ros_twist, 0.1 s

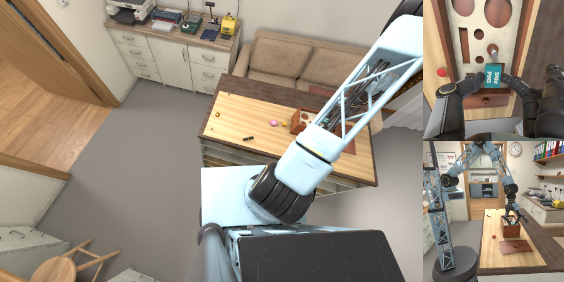R 502 -532 133, 10 -3 -99, 94 -34 10, 31, tips 0 -30 176, 30 111 168, 0 24 178, -30 111 167. Camera 1 200 952, 43 -2 -90, -5 -100 0

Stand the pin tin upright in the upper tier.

twist: {linear: {x: -0.009, y: 0.008, z: 0.009}, angular: {x: -0.09, y: -0.08, z: 0.00}}
gripper: {position: 0.029}
thumb: {thumb_x: 0.000, thumb_y: -0.030, thumb_z: 0.000}
index: {index_x: 0.000, index_y: 0.000, index_z: 0.000}
middle: {middle_x: 0.000, middle_y: 0.010, middle_z: 0.000}
ring: {ring_x: 0.000, ring_y: 0.000, ring_z: 0.000}
